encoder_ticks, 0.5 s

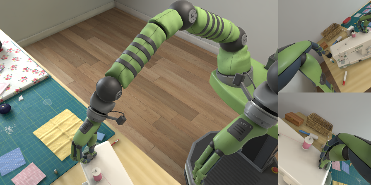R joints -12 52 -5 62 -28 30 15, 867 -133 309, 6 1 -100, 99 12 6, 15, tips 14 26 147, 24 55 144, 6 56 144. L joints -18 14 -2 93 -37 45 30, 654 191 503, 0 0 -100, -100 0 0, 118, tips 15 27 141, 23 -110 144, 6 -110 144. Torso joints 528. Camera 973 336 1041, -39 -59 -70, -82 58 -3
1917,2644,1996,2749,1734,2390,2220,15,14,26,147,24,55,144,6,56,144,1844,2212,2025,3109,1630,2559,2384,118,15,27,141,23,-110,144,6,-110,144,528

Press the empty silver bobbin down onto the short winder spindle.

1918,2648,2000,2739,1736,2398,2216,18,14,23,147,24,57,144,6,58,144,1844,2211,2025,3110,1630,2559,2384,118,15,27,141,23,-110,144,6,-110,144,528
